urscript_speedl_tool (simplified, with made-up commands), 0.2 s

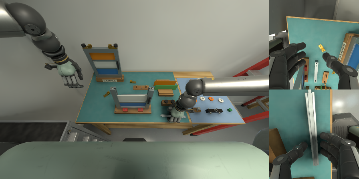R 260 630 213, 0 100 1, -5 1 -100, 29, tips 0 -25 145, 23 22 146, 0 22 146, -23 22 147. L -325 403 338, 1 100 0, 1 0 100, 40, tips 0 29 145, 23 -28 147, 0 -28 146, -23 -27 146. Base. Head 0 55. Camera 648, 0 82 57, 100 0 0

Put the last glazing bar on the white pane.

right: speedl(in_tool([0.000, 0.000, 0.000, 0.00, 0.00, 0.00]), a=5)
right: rq_move(225)
right: set_thumb([0.000, 0.033, -0.001])
right: set_index([0.000, -0.034, -0.001])
right: set_middle([0.000, -0.018, -0.002])
right: set_ring([0.000, -0.034, -0.001])
left: speedl(in_tool([0.000, 0.000, 0.000, 0.00, 0.00, 0.00]), a=5)
left: rq_move(174)
left: set_thumb([0.000, 0.000, 0.000])
left: set_index([0.000, 0.000, 0.000])
left: set_middle([0.000, 0.000, 0.000])
left: set_ring([0.000, 0.000, 0.000])
set_base([0.000, 0.000, 0.00])
set_head([0.00, 0.00])
